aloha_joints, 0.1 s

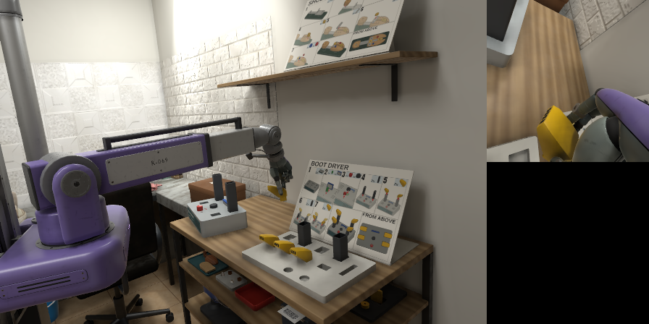R joints -23 91 154 8 -67 -43, 680 295 187, 4 -29 -96, 48 84 -24, 35, tips 14 20 122, 23 70 123, 6 70 123, -8 28 64, -17 31 56. Torso joints 698. Camera 237 -778 529, 27 94 -19, 95 -29 -9
[-0.407, 1.588, 0.154, 0.138, -1.175, -0.753, 0.38, 0.014, 0.020, 0.122, 0.023, 0.070, 0.123, 0.006, 0.070, 0.123, -0.008, 0.028, 0.064, -0.017, 0.031, 0.056, 0.698]

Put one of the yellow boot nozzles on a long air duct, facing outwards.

[-0.504, 1.605, 0.159, 0.039, -1.153, -0.507, 0.22, 0.015, 0.035, 0.119, 0.023, 0.062, 0.122, 0.006, 0.062, 0.121, -0.009, 0.028, 0.063, -0.017, 0.031, 0.057, 0.698]
